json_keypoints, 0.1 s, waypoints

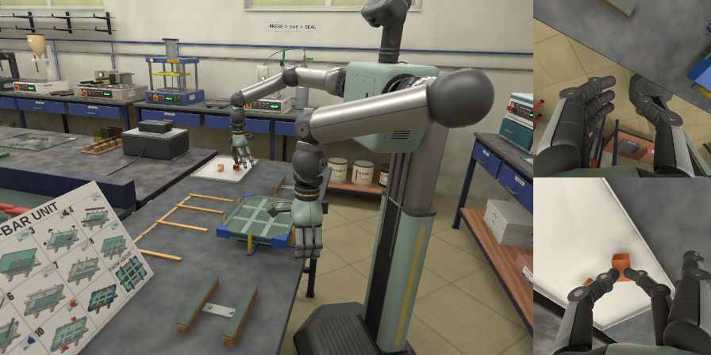R 496 -551 921, 0 0 -100, -55 83 0, 5, tips 0 -13 146, 23 89 140, 0 10 147, -23 87 140. L 406 372 990, -1 1 -100, -1 -100 -1, 20, tips 0 20 145, 23 -18 147, 0 -18 147, -23 -18 147. Base. Camera 625 1061 1456, -16 -92 -36, -99 16 3
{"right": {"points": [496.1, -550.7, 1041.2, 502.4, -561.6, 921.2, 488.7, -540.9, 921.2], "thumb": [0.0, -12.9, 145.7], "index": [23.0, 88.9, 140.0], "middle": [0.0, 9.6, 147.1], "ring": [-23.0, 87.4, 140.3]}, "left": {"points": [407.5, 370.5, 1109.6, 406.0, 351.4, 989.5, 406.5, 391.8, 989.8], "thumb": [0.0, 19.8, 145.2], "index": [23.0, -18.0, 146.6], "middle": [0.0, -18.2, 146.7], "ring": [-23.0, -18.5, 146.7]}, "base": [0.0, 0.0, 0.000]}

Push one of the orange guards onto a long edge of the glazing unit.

{"right": {"points": [509.6, -474.5, 1056.2, 515.4, -483.0, 936.2, 503.1, -467.3, 936.2], "thumb": [0.0, 14.1, 131.0], "index": [23.0, 85.9, 141.0], "middle": [0.0, -27.2, 122.7], "ring": [-23.0, 80.4, 144.3]}, "left": {"points": [406.6, 370.4, 1108.9, 405.3, 351.6, 988.7, 406.4, 391.6, 989.1], "thumb": [0.0, 18.8, 144.5], "index": [23.0, -18.3, 146.7], "middle": [0.0, -18.6, 146.8], "ring": [-23.0, -18.1, 146.7]}, "base": [0.4, 0.4, 0.000]}
